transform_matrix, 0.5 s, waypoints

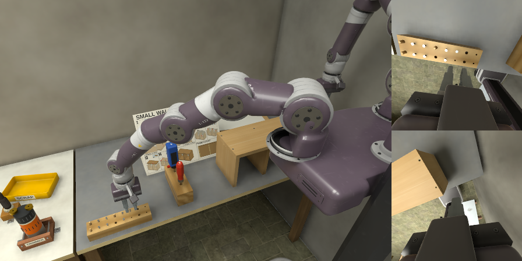R 380 -279 1123, 0 1 -100, -20 -98 -1, 0. L 333 603 907, 0 1 -100, 1 -100 -1, 20. Base. Camera -306 578 1659, 77 -29 -57, -36 -93 -2
right matrix: 0.980 -0.199 -0.002 0.380 -0.199 -0.980 0.008 -0.279 -0.004 -0.008 -1.000 1.123; gripper: 0.000
left matrix: 1.000 0.010 0.000 0.333 0.010 -1.000 0.009 0.603 0.000 -0.009 -1.000 0.907; gripper: 0.020
base: 0.000 0.000 0.000

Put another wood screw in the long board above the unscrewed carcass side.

right matrix: 0.980 -0.199 -0.005 0.384 -0.199 -0.980 0.001 -0.272 -0.005 0.000 -1.000 1.123
left matrix: 1.000 0.010 -0.004 0.337 0.010 -1.000 0.002 0.609 -0.004 -0.002 -1.000 0.901
base: 0.019 0.031 0.000
